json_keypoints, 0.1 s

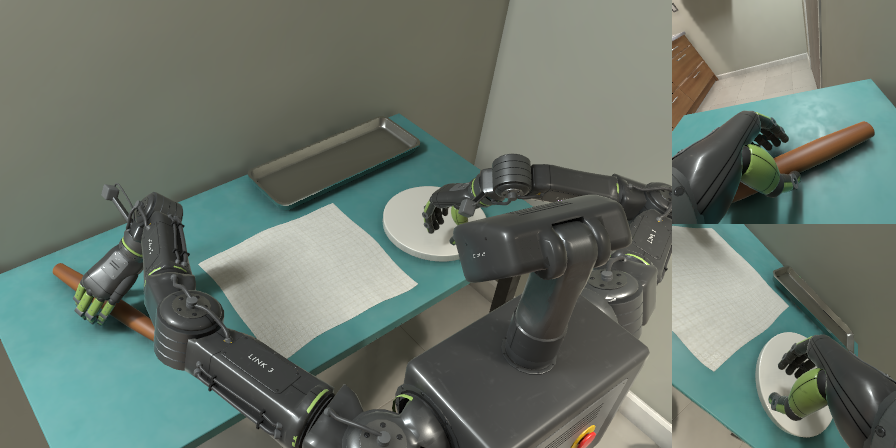R 414 -251 75, 0 0 -100, 98 20 0, 36, tips 15 22 124, 21 72 125, 4 72 126, -12 73 122, -28 75 110. L 667 375 33, 33 12 -94, 33 -94 0, 47, tips 16 -18 124, 21 -78 125, 4 -81 125, -12 -81 122, -27 -83 109. Base. Camera -240 507 974, 59 -44 -67, -57 -82 3
{"right": {"points": [414.6, -251.5, 194.8, 386.7, -256.6, 74.9, 441.3, -245.6, 74.7], "thumb": [15.2, 21.6, 124.0], "index": [21.0, 72.4, 125.2], "middle": [4.1, 72.2, 125.6], "ring": [-12.4, 73.0, 121.8], "little": [-27.6, 75.5, 109.6]}, "left": {"points": [627.3, 360.4, 144.9, 678.2, 343.3, 32.6, 656.3, 406.3, 32.9], "thumb": [15.7, -17.8, 124.2], "index": [20.9, -78.5, 125.2], "middle": [4.1, -80.7, 125.1], "ring": [-12.4, -81.4, 121.7], "little": [-27.4, -83.4, 109.0]}, "base": [0.0, 0.0, 0.000]}

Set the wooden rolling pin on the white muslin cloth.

{"right": {"points": [414.6, -251.9, 194.8, 386.6, -257.0, 74.9, 441.4, -246.0, 74.7], "thumb": [15.3, 21.3, 124.0], "index": [20.9, 72.6, 125.2], "middle": [4.1, 72.1, 125.6], "ring": [-12.4, 72.9, 121.8], "little": [-27.5, 75.3, 109.7]}, "left": {"points": [626.7, 359.4, 125.8, 678.6, 340.2, 13.4, 654.9, 408.2, 13.8], "thumb": [14.7, -12.1, 124.1], "index": [20.9, -81.2, 125.3], "middle": [4.1, -80.7, 125.5], "ring": [-12.4, -81.0, 121.7], "little": [-27.4, -83.8, 109.0]}, "base": [0.0, 0.1, 0.000]}
